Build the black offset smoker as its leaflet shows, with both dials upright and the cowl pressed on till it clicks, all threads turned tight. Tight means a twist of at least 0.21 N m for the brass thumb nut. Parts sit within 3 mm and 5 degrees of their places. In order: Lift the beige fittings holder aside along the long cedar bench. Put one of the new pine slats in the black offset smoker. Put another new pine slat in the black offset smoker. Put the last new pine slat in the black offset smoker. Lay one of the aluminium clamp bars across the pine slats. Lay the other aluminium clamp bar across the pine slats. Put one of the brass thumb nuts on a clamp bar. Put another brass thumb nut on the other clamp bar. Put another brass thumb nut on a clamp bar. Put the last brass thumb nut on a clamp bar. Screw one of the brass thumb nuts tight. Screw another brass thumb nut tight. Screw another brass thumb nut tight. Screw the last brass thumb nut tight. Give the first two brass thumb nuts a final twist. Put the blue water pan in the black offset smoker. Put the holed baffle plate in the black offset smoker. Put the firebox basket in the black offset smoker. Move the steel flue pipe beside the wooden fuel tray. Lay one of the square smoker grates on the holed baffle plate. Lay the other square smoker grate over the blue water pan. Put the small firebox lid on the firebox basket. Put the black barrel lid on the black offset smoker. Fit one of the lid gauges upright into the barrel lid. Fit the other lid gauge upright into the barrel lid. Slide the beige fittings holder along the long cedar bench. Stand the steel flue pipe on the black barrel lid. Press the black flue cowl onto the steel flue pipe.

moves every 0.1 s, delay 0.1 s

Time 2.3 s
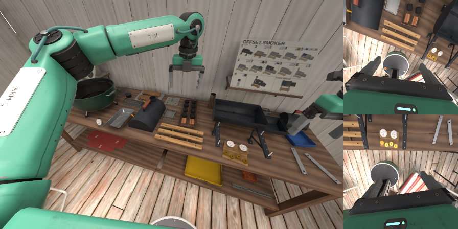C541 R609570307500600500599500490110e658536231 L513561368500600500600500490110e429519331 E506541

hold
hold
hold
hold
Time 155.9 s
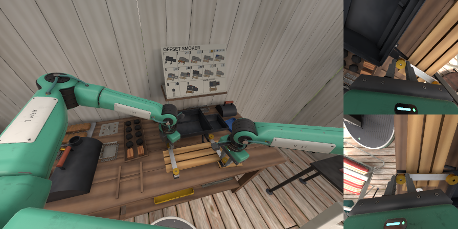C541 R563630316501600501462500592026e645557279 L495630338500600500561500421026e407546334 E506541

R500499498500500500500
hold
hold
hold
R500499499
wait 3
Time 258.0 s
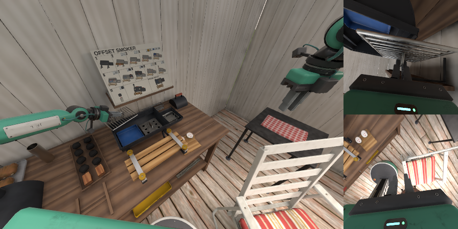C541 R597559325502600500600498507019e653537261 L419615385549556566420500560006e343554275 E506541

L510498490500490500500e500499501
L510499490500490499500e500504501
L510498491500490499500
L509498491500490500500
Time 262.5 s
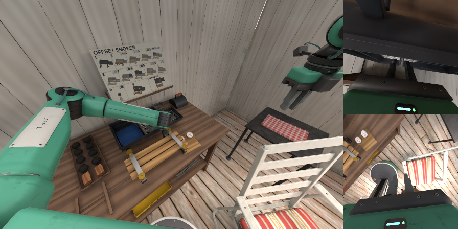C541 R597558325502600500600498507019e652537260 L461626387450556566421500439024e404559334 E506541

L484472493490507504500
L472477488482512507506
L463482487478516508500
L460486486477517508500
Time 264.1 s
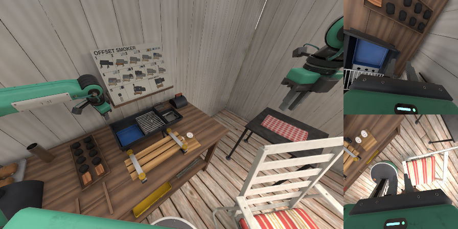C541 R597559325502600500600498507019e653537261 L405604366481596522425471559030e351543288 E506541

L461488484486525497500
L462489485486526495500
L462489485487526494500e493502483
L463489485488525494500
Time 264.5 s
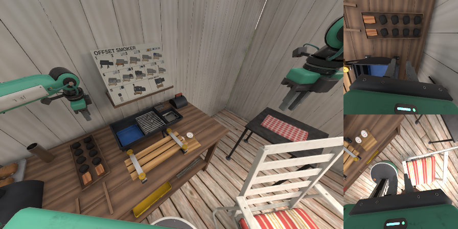C541 R597559326502600500600498507019e653537261 L388599359492599506452491587030e345547277 E506541

L469490486491521494500
L477492489493516495500
L487495494496509497500
hold
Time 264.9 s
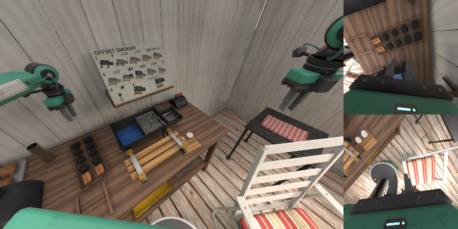C541 R597559326502600500600498507019e653537261 L375595354501600493481507598030e343548271 E506541

hold
hold
hold
hold
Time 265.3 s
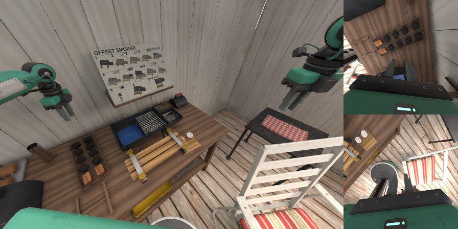C541 R597559326502600500600498507019e653537261 L373595353502600491484509598030e342548271 E506541

B499502500
B496506503
B491512506
B487519510
L497499497 B482527513
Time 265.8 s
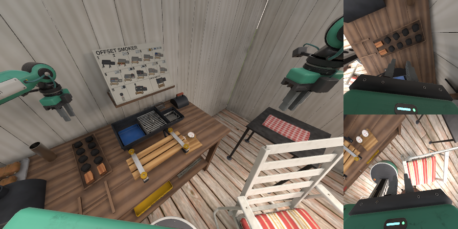C541 R597559325501600500600499507019e652537260 L373595353501600491483509598030e341548270 E506541

B478533516
B474538518
B471542521
L500499499500501500500 B467547524
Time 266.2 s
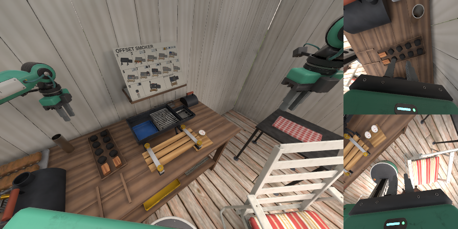C541 R597559325502600500600498507019e653537260 L373595353501600491483509598030e342548270 E506541

B464551526
B462554527
L498500498 B461556528
B460558529
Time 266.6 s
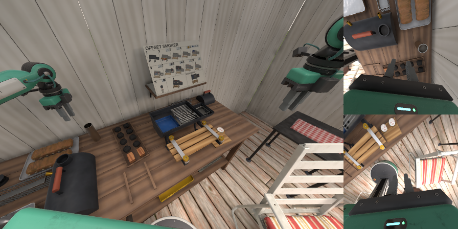C541 R597559325502600500600498507019e653537260 L373595353501600491484509598030e342548270 E506541

B459559529
B459559529
B459558529
B460556529
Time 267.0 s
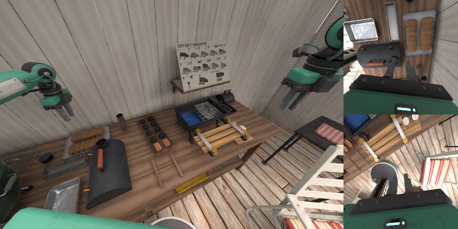C541 R597559325502600500600498507019e653537260 L373595353501600491484509598030e343548270 E506541

B462554528
B464551526
B467548523
B470543521
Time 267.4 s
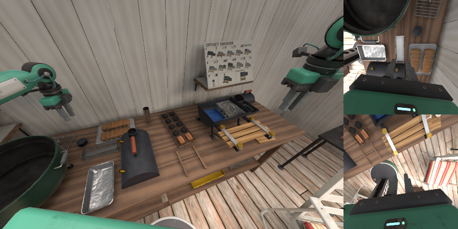C541 R597558326502600500600498507019e654537261 L374595353502600491484509598030e343548271 E506541

B474538519
B478533517
B482527514
B486520510
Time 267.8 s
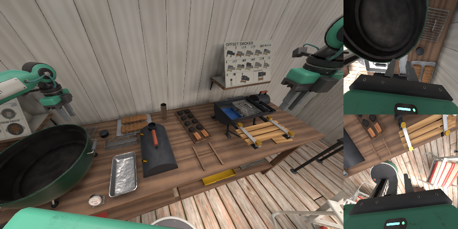C541 R597558326502600500600498507019e654537261 L374595354502600491484509598030e343548271 E506541

B490514507
B495507504
hold
hold
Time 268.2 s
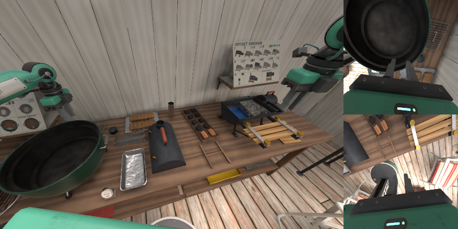C541 R597558326502600500600498507019e654537261 L374595354502600491484509598030e344548271 E506541

hold
hold
hold
hold
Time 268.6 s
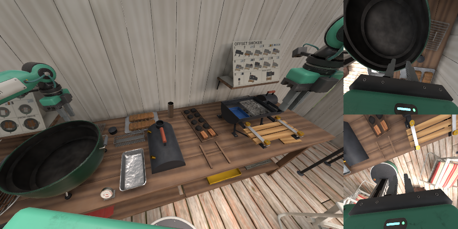C541 R597559326502600500600498507019e653537261 L373595353501600491484509598030e342548271 E506541

hold
hold
hold
L499500500
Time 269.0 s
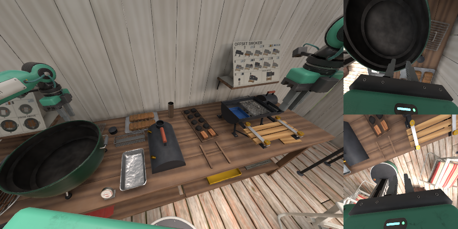C541 R597559326502600500600498507019e653537261 L373595353501600491484509598030e342548271 E506541

L493504509
L486508519
L480513529
L476517536
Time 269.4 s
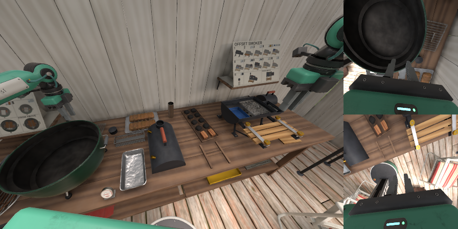C541 R597559326502600500600498507019e653537261 L370597358501600491484509598030e344548274 E506541

L474519538500501500500
L474520537
L475524534
L477529532e520503533
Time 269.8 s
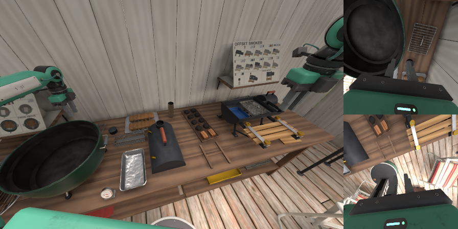C541 R597559326502600500600498507019e653537260 L359605373502599490485510598030e349546286 E506541

L481535528501501501500e521506532
L483539524
L486543520
L488545517
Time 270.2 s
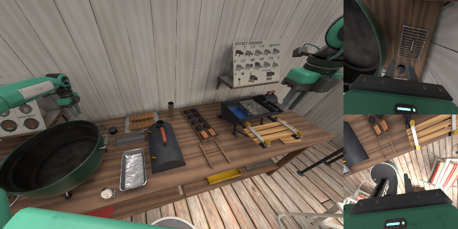C541 R597559325502600500600498507019e653537260 L350620386501600490486510598030e358549300 E506541

L490545515501501500500
L491543513
L493535510
L495525507
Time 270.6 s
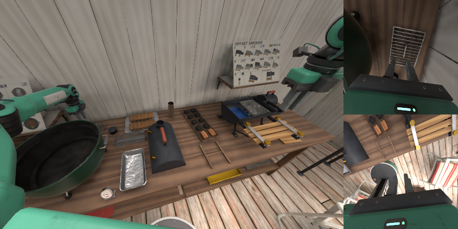C541 R597558325502600500600498507019e653537260 L345639393502600490487510599030e367561311 E506541

L498512504
hold
hold
L500498498
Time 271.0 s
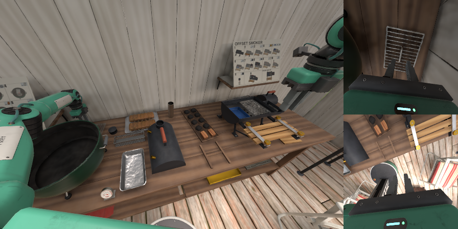C541 R597558325502600500600498507019e653537260 L344646395501600491487509599030e372567315 E506541

L500501498
L500511497
L500521495
L501527495
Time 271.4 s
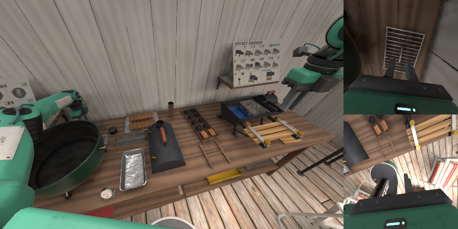C541 R597558325502600500600498507019e653537260 L343648395501600491487509599030e373568315 E506541

L501527495501500501500
L501521496
L500514496
L501507498
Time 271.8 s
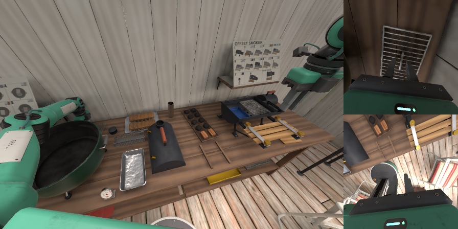C541 R597558325502600500600498507019e653537260 L343660394500600492487508599030e375575316 E506541

L501501498
hold
L500498498500500500470
hold
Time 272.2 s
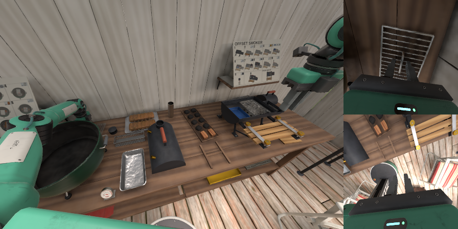C541 R597558325502600500600498507019e653537260 L343662393500600492487508599030e375576316 E506541

hold
hold
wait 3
L501498498
L502497498
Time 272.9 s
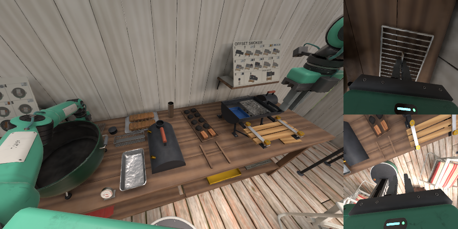C541 R597558325502600500600498507019e653537260 L343662393500600491487509599005e376576316 E506541

hold
L501497498
hold
hold
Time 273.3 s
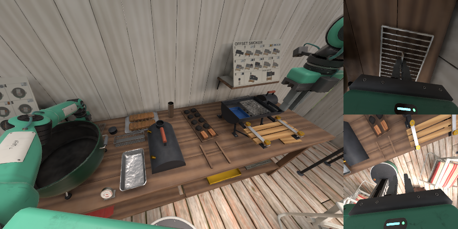C541 R597558325502600500600498507019e653537260 L344662393500600491487509599005e375575316 E506541

L501483498
L501466498
L500452498
L501445498
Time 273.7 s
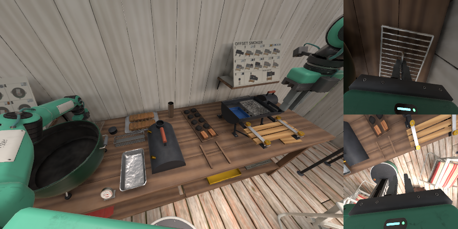C541 R597558325502600500600498507019e653537260 L344653393500600491487509599005e371570313 E506541

L501442499e491470494
L501443499e495471496
L501444499e497474495
L503444498e498475497
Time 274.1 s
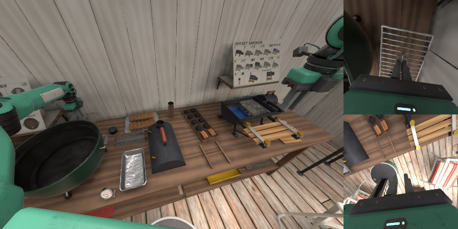C541 R597559325502600500600498507019e653537260 L344630393500600492487508599005e366557309 E506541

L511447496
L522451495
L536464494
L547477492500501500500
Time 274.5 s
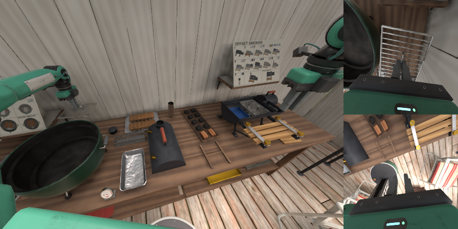C541 R597558325502600500600498507019e653537260 L350609392500600492486508599005e363546305 E506541

L552489491500507500500
L554496491500514499500
L554499491500517499500
L554499491499518500500e506496506
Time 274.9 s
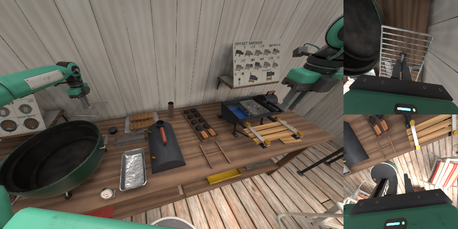C541 R597558325502600500600498507019e653537260 L372605389499600492500508600005e360543301 E506541

L555499491499519500500e509493509
L555499491500519499500e510495511
L554498491500519499500e512496513
L553498491500519500500e514495514
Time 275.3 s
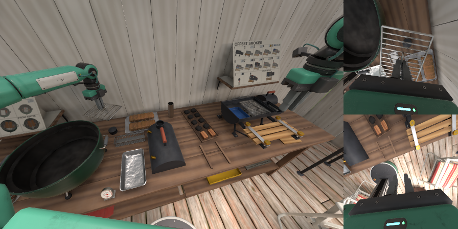C541 R597559325502600500600498507019e653537260 L395605386497600492527508596005e362541304 E506541

L554498492500519500500e516494515
L554499491500519499500
L554498491500519499500
L554498491500519500500
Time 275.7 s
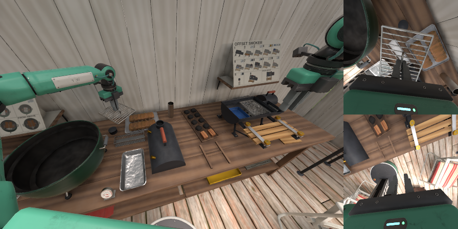C541 R597559325502600500600498507019e653537260 L418605383495600493554508584005e368539309 E506541

L553499491500519500500
L553499492500519500500e528495521
L553498492500519500500e530495521
L553498491500519500500e532496521
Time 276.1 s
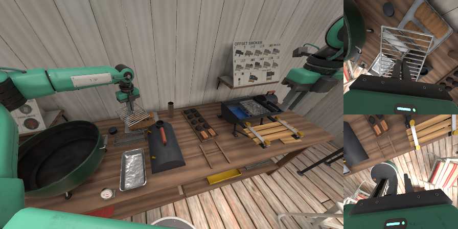C541 R597559325502600500600498507019e653537260 L441605380493600495575509565005e378537317 E506541

L553499491500518499500e533497520
L553498492500518499500e534498519
L553498491500519500500e537499519
L553499491500519500500e539500518
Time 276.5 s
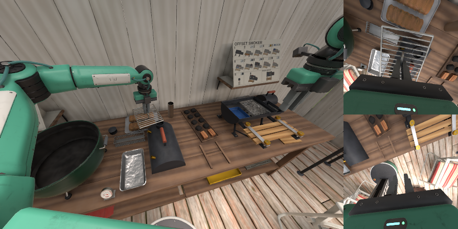C541 R597559325502600500600498507019e653537260 L465605376492600497590509542005e391535325 E506541

L553499491500519499500e541501517
L552498492500518499500e542501515
L551499492500516500500e543502513
L548500492500512500500e542503511
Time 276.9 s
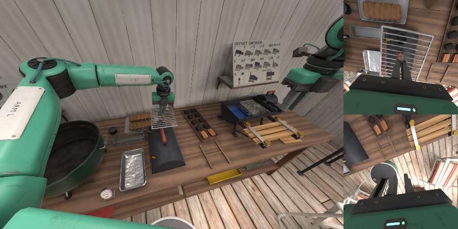C541 R597559325502600500600498507019e653537260 L487605373491600499598509516005e408535332 E506541

L537504493500507500500
L524507495
L510505497
hold
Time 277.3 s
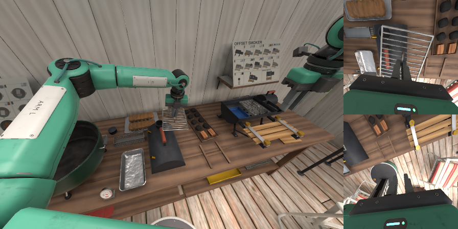C541 R597559325502600500600499507019e652537260 L502608371491600500599509507005e423536336 E506541

hold
hold
hold
hold
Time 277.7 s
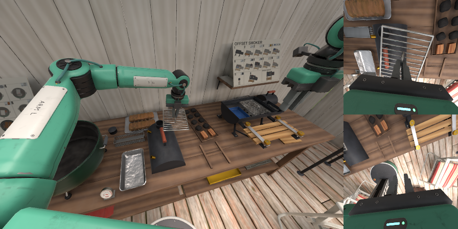C541 R597559325502600500600498507019e652537260 L502608371491600500599509507005e423536336 E506541

L498499500
L497499500
hold
hold
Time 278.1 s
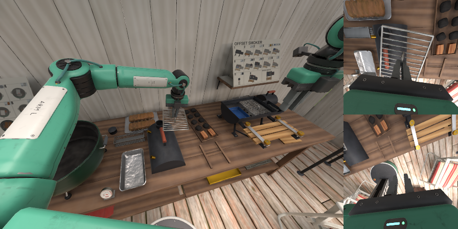C541 R597559325502600500600498507019e652537260 L502608371491600500599509507005e422536336 E506541

hold
B500498500
B502494501
B504487503
B507480504
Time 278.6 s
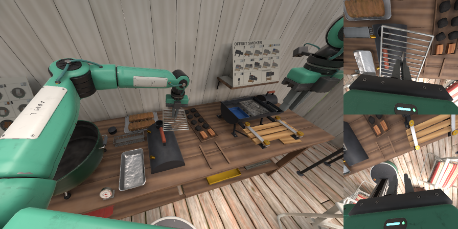C541 R597558325502600500600498507019e653537260 L502608372491600500599509507005e423537336 E506541

B509472505
L502499499 B511466506
B512460507
B514455508
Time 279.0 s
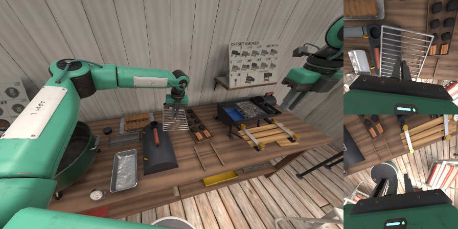C541 R597559325502600500600498507019e651537259 L502608372491600500599509507005e421537336 E506541

B516449509
B517445510
B518441511
B520437511
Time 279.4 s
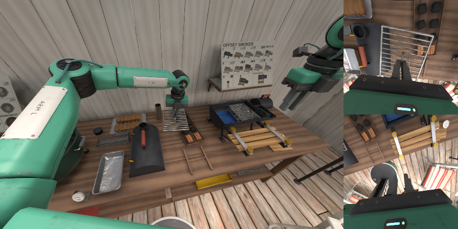C541 R597559325502600500600498507019e650537259 L502608372491600500599509507005e420537336 E506541

B521434511
B522433512
B522431513
B522430513
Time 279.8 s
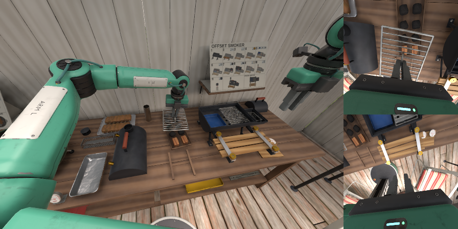C541 R597559325501600500600499507019e649537259 L502608371491600500599509507005e419537336 E506541

B522431512
B522432512
B521433512
B520435512
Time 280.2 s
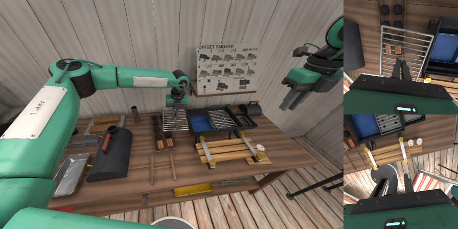C541 R597559325501600500600499507019e649537259 L502608371491600500599509507005e419537336 E506541

B519439511
B518443510
B517446509
B516451509
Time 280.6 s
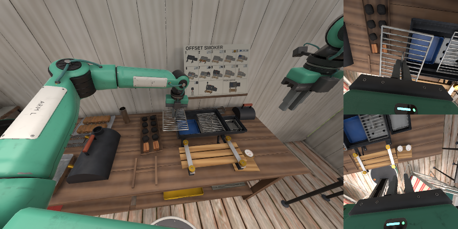C541 R596559325501600500600499507019e649537259 L501608371491600500599509507005e419537335 E506541

B514457508
B512463507
B510468506
B507475505
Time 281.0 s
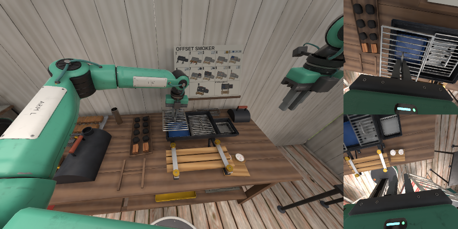C541 R596559325501600500600499507019e650537259 L501608371491600500599509507005e420537335 E506541

B505482503
B503489501
hold
hold
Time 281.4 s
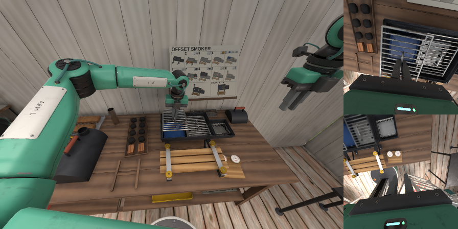C541 R596559325501600500600499507019e651537260 L501608371491600500599509507005e421536336 E506541

hold
hold
hold
hold
